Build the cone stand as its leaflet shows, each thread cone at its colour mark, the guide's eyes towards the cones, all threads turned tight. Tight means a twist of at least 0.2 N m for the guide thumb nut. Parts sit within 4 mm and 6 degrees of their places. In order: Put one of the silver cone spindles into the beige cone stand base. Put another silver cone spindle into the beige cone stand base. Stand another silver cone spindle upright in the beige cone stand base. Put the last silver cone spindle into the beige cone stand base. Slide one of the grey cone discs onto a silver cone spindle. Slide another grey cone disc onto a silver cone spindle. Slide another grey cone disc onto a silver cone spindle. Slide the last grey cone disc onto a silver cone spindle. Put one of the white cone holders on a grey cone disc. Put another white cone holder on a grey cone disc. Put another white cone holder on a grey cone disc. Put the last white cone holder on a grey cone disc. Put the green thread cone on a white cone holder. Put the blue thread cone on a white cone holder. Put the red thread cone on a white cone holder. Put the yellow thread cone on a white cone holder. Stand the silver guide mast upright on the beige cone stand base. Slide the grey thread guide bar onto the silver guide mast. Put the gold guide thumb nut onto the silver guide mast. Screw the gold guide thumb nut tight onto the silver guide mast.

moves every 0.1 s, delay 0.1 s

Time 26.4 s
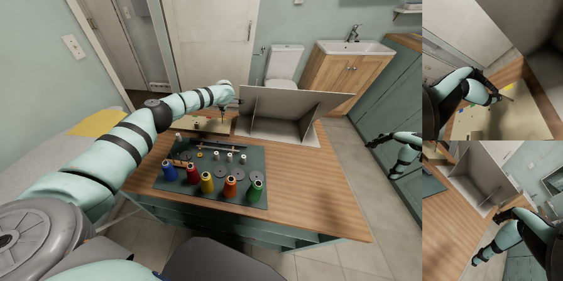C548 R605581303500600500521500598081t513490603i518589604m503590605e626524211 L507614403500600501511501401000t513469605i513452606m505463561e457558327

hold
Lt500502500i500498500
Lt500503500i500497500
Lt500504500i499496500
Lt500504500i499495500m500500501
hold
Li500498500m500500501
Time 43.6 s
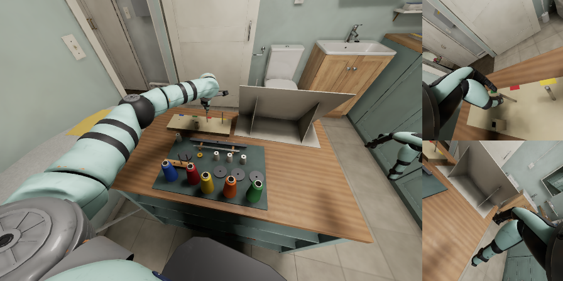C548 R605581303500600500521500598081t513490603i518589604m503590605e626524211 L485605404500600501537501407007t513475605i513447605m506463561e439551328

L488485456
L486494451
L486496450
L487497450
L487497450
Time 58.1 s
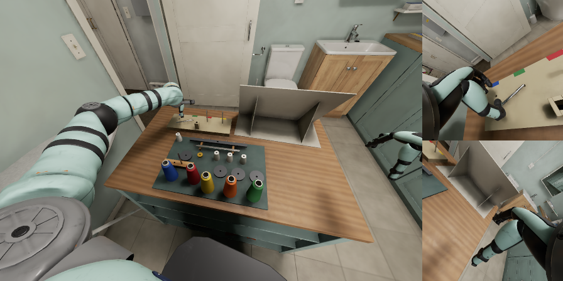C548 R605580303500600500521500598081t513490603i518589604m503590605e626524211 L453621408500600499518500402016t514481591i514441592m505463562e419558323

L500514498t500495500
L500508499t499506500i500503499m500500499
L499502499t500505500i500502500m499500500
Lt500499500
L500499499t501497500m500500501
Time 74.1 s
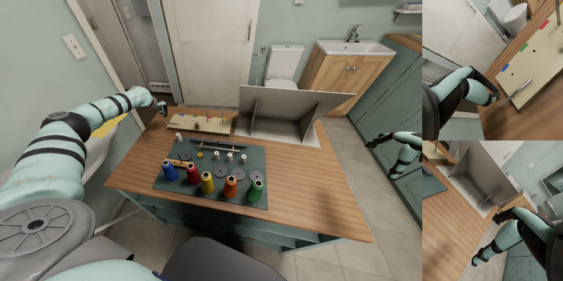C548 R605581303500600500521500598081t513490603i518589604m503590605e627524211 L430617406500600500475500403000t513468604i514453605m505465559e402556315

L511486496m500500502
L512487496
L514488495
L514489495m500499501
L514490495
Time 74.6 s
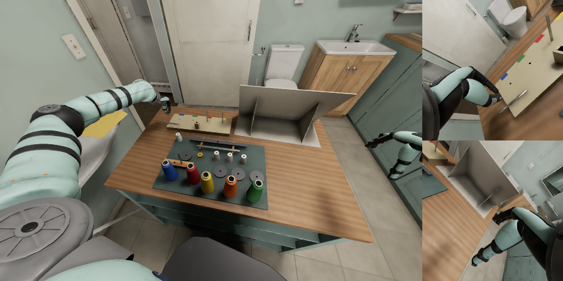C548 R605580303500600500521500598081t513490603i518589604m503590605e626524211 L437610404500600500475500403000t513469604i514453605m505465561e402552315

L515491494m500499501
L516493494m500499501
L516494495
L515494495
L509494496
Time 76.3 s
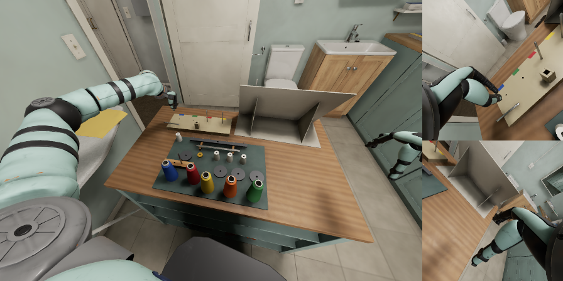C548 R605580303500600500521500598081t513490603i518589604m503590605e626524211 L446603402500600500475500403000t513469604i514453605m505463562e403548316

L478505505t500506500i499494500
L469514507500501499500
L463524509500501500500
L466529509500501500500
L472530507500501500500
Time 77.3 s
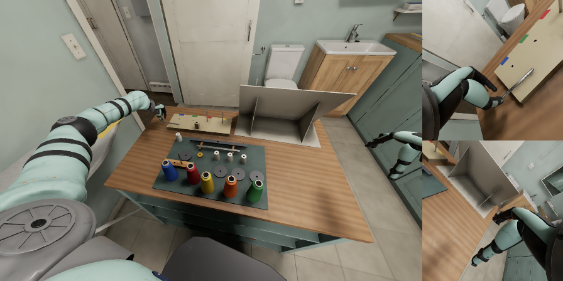C548 R605580303500600500521500598081t513490603i518589604m503590605e627524211 L425625408501600500472500404007t513475604i513447605m505463562e405562316

L500500499
hold
hold
hold
L500503498
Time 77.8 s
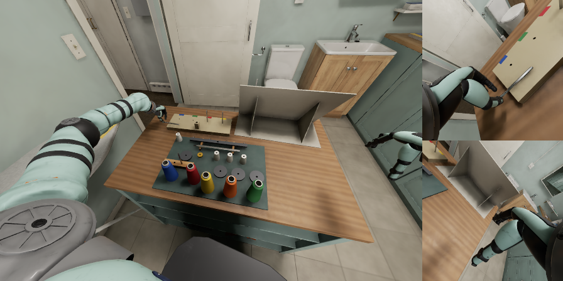C548 R605580303500600500521500598081t513490603i518589604m503590605e627524211 L425626408500600500472500404007t513475604i513447605m505463562e406563316

L499509498
L499510499
L500507499
hold
L500499498500500501500
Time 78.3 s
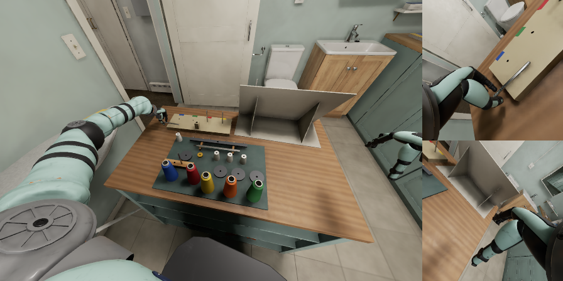C548 R605580303500600500521500598081t513490603i518589604m503590605e627524211 L424631408500600500472500404007t513475604i513447605m505463562e407566316

Lt500498500i500502500
Lt500495500i500504500
hold
Lt500498500
Lt500497499i501504499m500500499
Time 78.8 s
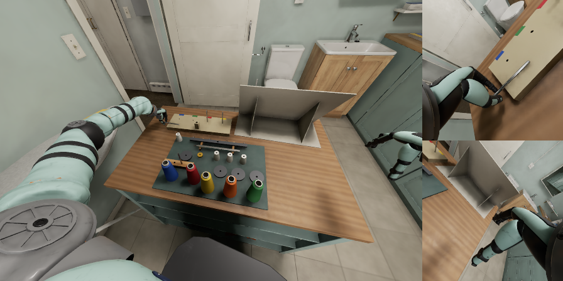C548 R605580303500600500521500598081t513490603i518589604m503590605e627524211 L424631408500600500472500404001t513471604i513451605m505463562e407566316

Lt500499500i500501500m499500500
Lt500498500i500502500
Lt500496499i500503499m500500498
Li501504499
Lt500496499i501504499m501500497
Lm500500497
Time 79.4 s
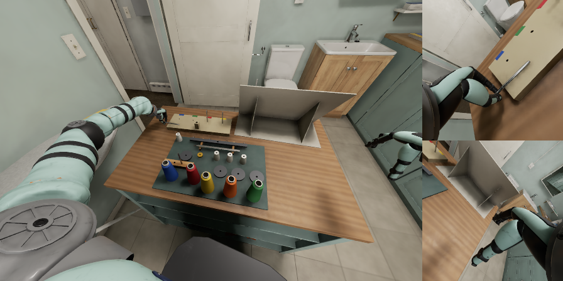C548 R605580303500600500521500598081t513490603i518589604m503590605e627524211 L424631408500600500472500404000t513468604i514453605m505463560e407566316

hold
Lm500500497
L500497499t500496499i500504499
L501491499
L502484498e497489500
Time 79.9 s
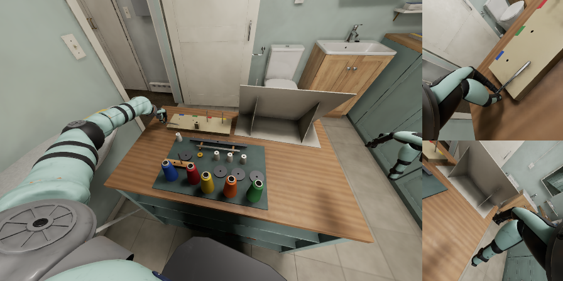C548 R605580303500600500521500598081t513490603i518589604m503590605e627524211 L424630408500600500472500404000t513468604i514454605m505463556e407565316

L503481497
L504481497t501497499i501503499
L505482497t500498499i500502499m500500501
L507483497m500500502
L508483496
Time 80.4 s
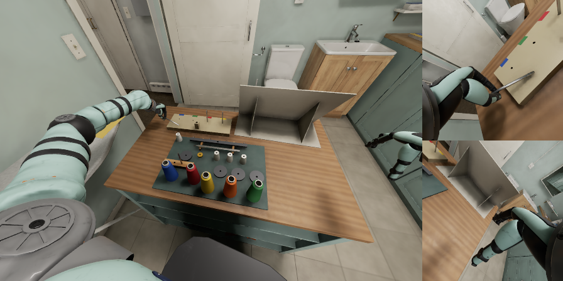C548 R605580303500600500521500598081t513490603i518589604m503590605e627524211 L426621407499600500472500404000t513466603i514455604m505463557e404558316

L509484496t500498500i500502500
L510485496m500500499
L511486495i500503499
L512486495i500501499
L513487495t500499500
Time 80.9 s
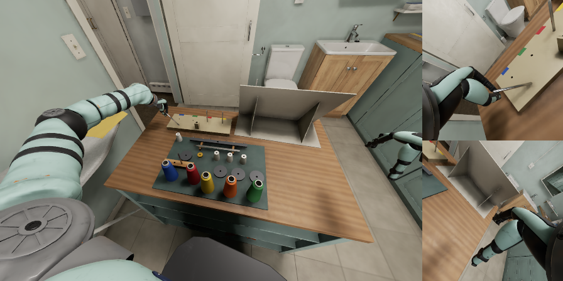C548 R605580303500600500521500598081t513490603i518589604m503590605e627524211 L432614406499600500472500404000t513466604i514456604m505463557e402554315

L514489495t500501500i500499500m500500501
L515490495i500498501
L516491494m500500502
L516492494t500501500
L516493494m500500502
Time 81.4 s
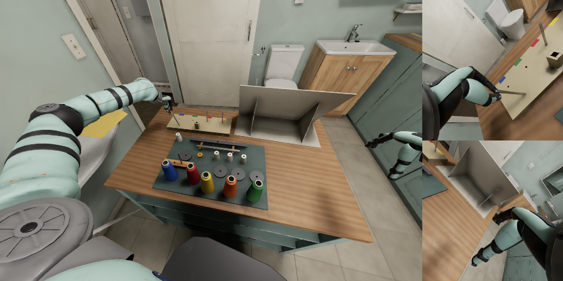C548 R605580303500600500521500598081t513490603i518589604m503590605e626524211 L440609403499600500472500404000t513467604i514454605m505463558e402551315

L514495494i500499500
L509495496
L503493498t500502501i499498501m500500503
L500492499
L499491499i500499500
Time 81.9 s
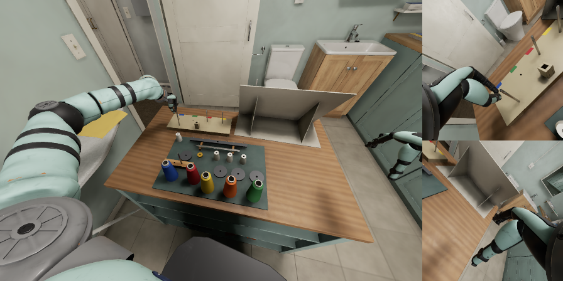C548 R605580303500600500521500598081t513490603i518589604m503590605e626524211 L445606402500600500472500404000t513468604i513452606m505463561e403549316

L500492499
L500493499
L500494499
L500495499
hold
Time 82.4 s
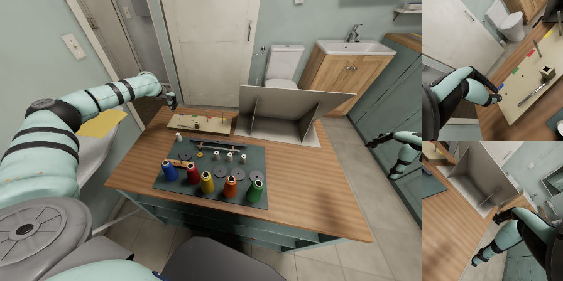C548 R605580303500600500521500598081t513490603i518589604m503590605e626524211 L445603402500600500472500404000t513469605i514452605m505463563e403548316

hold
hold
hold
Lt500504501i499494502
Lt500516502i499482502
Lt500526502i499472501
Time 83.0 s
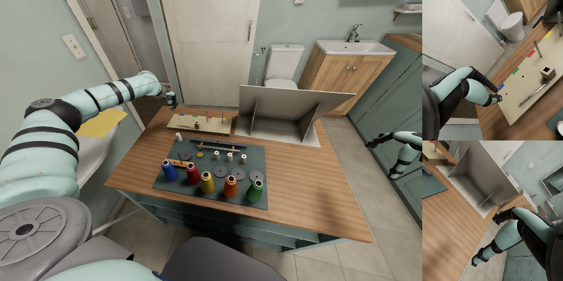C548 R605580303500600500521500598081t513490603i518589604m503590605e626524211 L445603402500600500472500404008t513474606i513445607m505463563e403548316

Lt501529499i500468497
Lt500525497
Lt500518496i500488497
hold
hold
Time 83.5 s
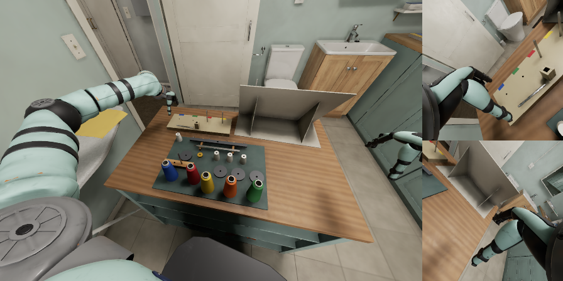C548 R605580303500600500521500598081t513490603i518589604m503590605e626524211 L445603402500600500472500404058t513509604i513413604m505463563e403548316

hold
L504485496t500493501i500504501e501491500
L510478493t500489497i500509498
L518500489t500485492i500511494
L523527487500501499500t500487487i500513487
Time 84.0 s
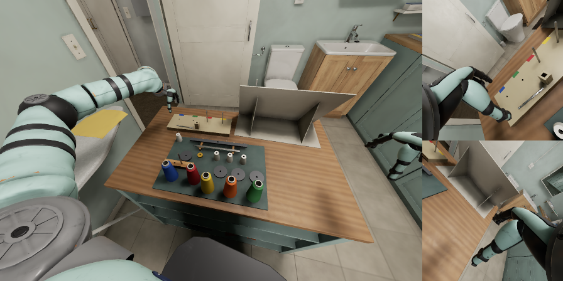C548 R605581303500600500521500598081t513490603i518589604m503590605e627524211 L450600400499600500472500404043t513498601i513422603m505463563e403546316

L516542491t500489490i500511489
L506546496500500500500t501489494i501510493
L501540499t501491498i501510498
L500530499t501489499i501510500
L500519498t500496500i500501500
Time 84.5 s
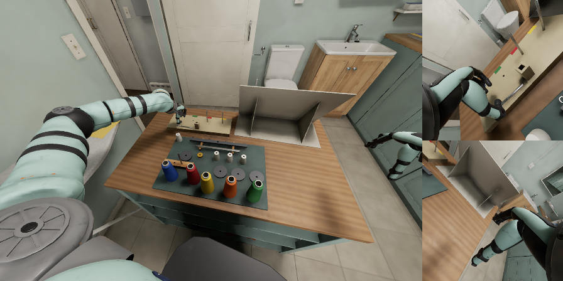C548 R605581303500600500521500598081t513490603i518589604m503590605e627524211 L454623397500600500472500404018t514482591i514440592m505463563e406557317

L500511498t500500499i500501499m500500498
L499504499t500503500i501505500m499500500
L500501499t500499500i500505500
L500499499t500497500i500504500m500500501
Lt500496500i500502500
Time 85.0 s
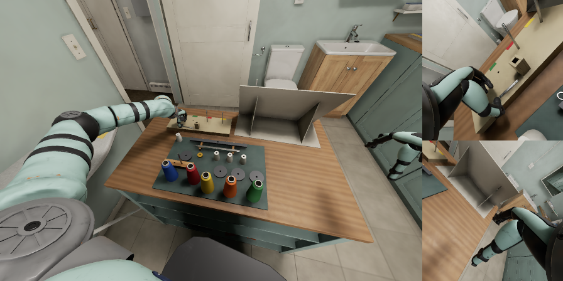C548 R605581303500600500521500598081t513490603i518589604m503590605e626524211 L454626397500600500472500404013t514480591i514444592m505463562e407559318

Lt500496500
Lt500499500
Lt500499499i500504499m500500499
Li500501500m500501500
L500499499i500501499m500501500
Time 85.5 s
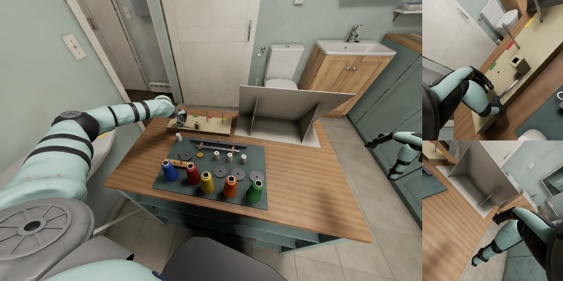C548 R605581303500600500521500598081t513490603i518589604m503590605e626524211 L454626398500600500472500404009t514477590i515447591m505464562e407558318

L499504498t501499500i500499500m500500501
L499510498501499500500i500499500
L499511498
L500509498
L500507499
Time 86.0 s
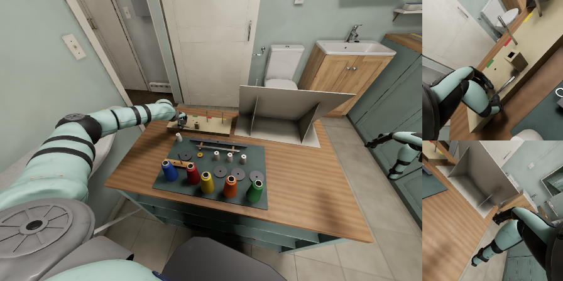C548 R605581303500600500521500598081t513490603i518589604m503590605e626524211 L454631397500600501473501404008t515476590i515446591m505464563e407561317

L500506499
L500503499
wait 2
Lt500498501i500502501
Lt500496501i500504501
Lt500496500
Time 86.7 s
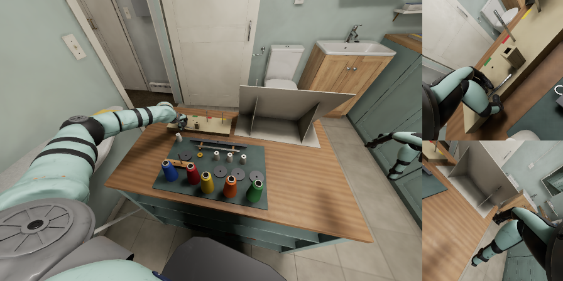C548 R605581303500600500521500598081t513490603i518589604m503590605e626524211 L454633397500600501473501404007t515475590i515447591m505464563e408562318

Lt500497500i501505500
Li501505500
hold
Lt500498500i500504500
Lt500497500i500504500
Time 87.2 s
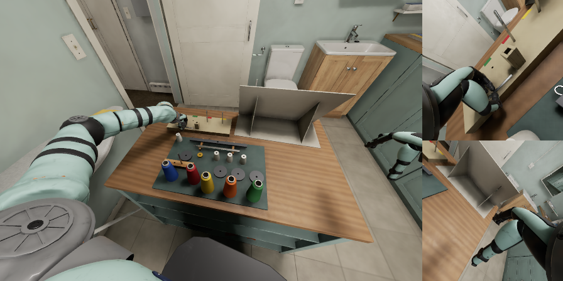C548 R605581303500600500521500598081t513490603i518589604m503590605e626524211 L454633397500600501473501404000t515471590i516454591m505464563e408562318

Lt500496500
Lt500500499i500500499m500500499
Lt500498498i500502498m500500497
hold
Lt500497499i500503499m500500497
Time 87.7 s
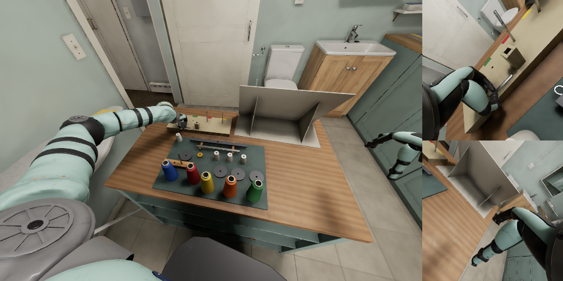C548 R605581303500600500521500598081t513490603i518589604m503590605e626524211 L454633397500600501473501404000t515470590i516455590m505463561e408562318

Lm500500497
hold
Lm500500497
hold
hold
L499496499m500499498
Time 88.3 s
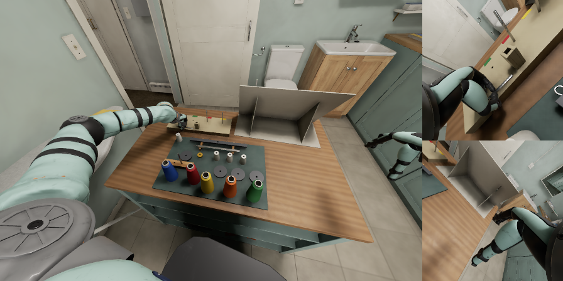C548 R605581303500600500521500598081t513490603i518589604m503590605e626524211 L454633397500600501473501404000t515469590i516455591m505463556e408562318

L499494499
L500492499
L500491498
L500489498
L500489499
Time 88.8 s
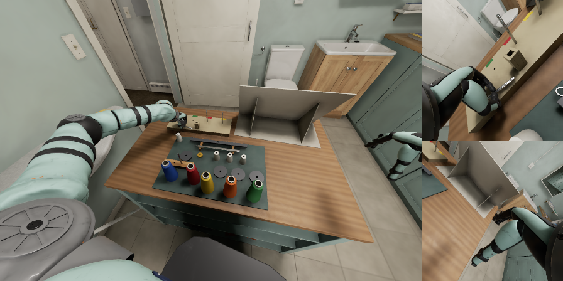C548 R605581303500600500521500598081t513490603i518589604m503590605e626524211 L454630397500600501472501404000t514469590i516455591m505462554e407560317

L500491499
L500493499e502495502
hold
L500497499
hold
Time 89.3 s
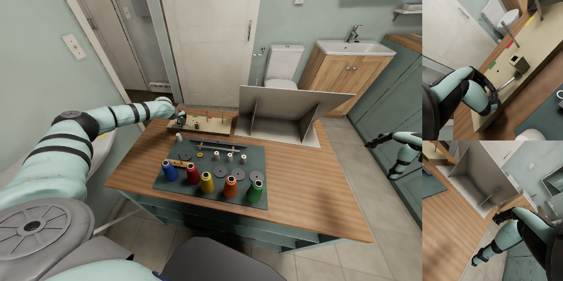C548 R605581303500600500521500598081t513490603i518589604m503590605e626524211 L454627397500600501473501404000t514469590i516455591m505462554e407558317

hold
hold
L499484499t501497499i501504498
L498471499500499500500
L495476501500497500500
L491489503500495500500
